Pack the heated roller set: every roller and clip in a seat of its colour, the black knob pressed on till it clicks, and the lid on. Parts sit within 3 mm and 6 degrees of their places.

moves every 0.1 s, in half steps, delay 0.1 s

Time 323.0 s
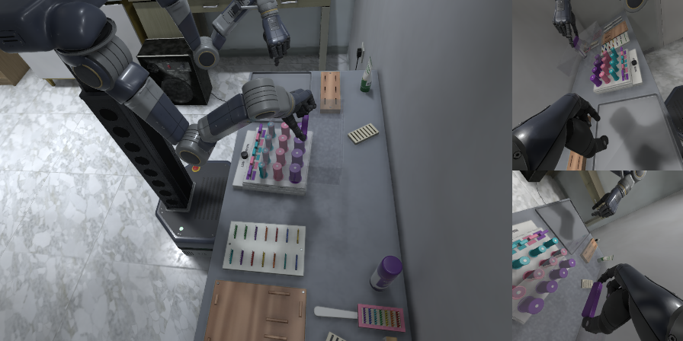C556 R510657393542590492518500598046t516506624i515589626m506545563r490542556l478542551e437663385 L494676488500600500468500595018t515476624i515430626m507457574r490459566l478461560e431670499

R433516552502502502500
R449534539500502500500
R467544525
R480550513
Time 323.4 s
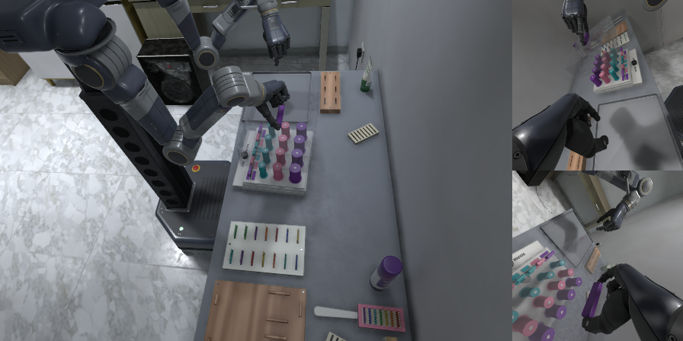C556 R495661404542590491520500598046t516506624i515589626m506545563r490542556l478542551e423670390 L494676488500600500468500595018t515476624i515430626m507457574r490459566l478461560e432670499

R488554508
R494556504
R498556502
R498552500
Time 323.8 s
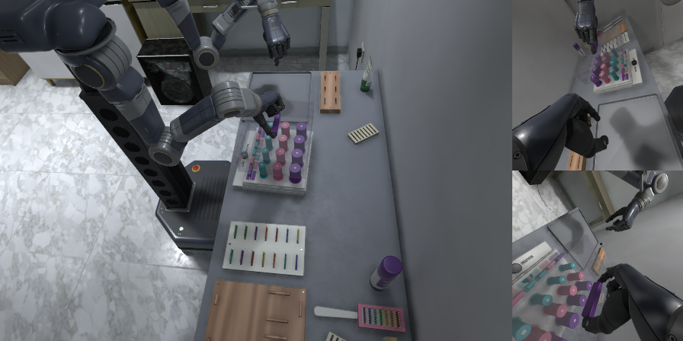C556 R493673406542590491520500598046t516506624i515589626m506545563r490542556l478542551e412672393 L494676488500600500468500595018t515476624i515430626m507457574r490459566l478461560e432670499

R496546500
R498530500
R498512500
R498502500
